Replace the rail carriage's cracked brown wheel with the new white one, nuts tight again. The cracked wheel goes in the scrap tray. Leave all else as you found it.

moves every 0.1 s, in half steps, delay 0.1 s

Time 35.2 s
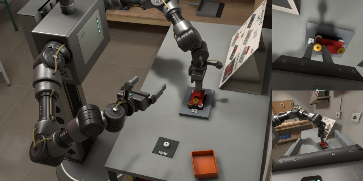C543 R488729509557507582582489444110e393758461 L539802572500600500448500415030e507712623

L500500500500618500500e501504501
L500500500500616500500e500500500
L500500500500616500500e500500500
L500498500500618500500e500498500
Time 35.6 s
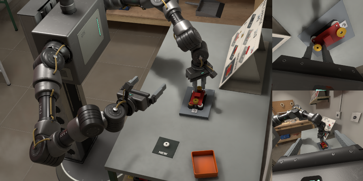C543 R488729509557507582582489444110e393758461 L539802572500600500402500480030e507712623

L500500503500618500500e501500501
L499500501500618500500e501502501
L500500500500616500500
L500500500500616500500
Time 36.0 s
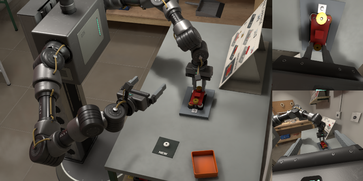C543 R488729509557507582582489444110e393758461 L539802572500600500418500558030e507712623

L500498500500602500491
L499500501500528500500
L500500500500444500500
L500502500500394500500
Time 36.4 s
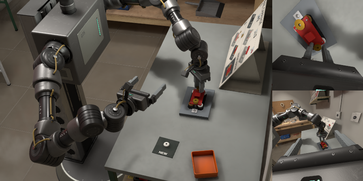C543 R488729509557507582582489444110e393758461 L539802572501600500450500587025e506710623

L501500501500380500500
L501500501499380501500
L500500503499380501500
L500500503500382500500
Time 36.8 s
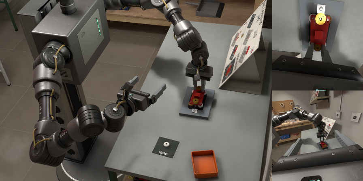C543 R488729509557507582582489444110e393758461 L539802572500600500403500524025e508715624

L500500503500382500500e502516496
L500500503500382500500e501510499
L500500503500384500500e500500500
L499500501500382500500e499498499
